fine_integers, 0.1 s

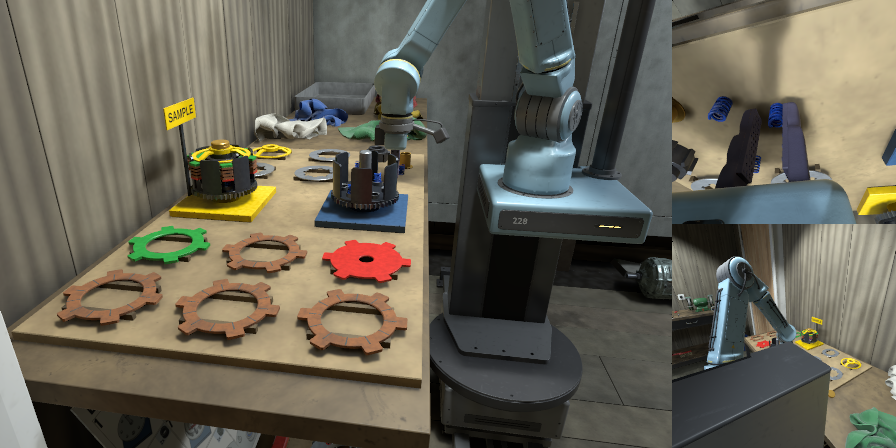R 226 -324 35, -1 0 -100, 100 0 -1, 22. Base. Camera 1194 -283 343, -90 -15 -41, -17 99 0
22578,-32406,3504,-22121,-22208,10,2164,0,0,0

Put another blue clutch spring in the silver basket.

22576,-32424,3538,-22132,-22220,-55,2164,0,0,0
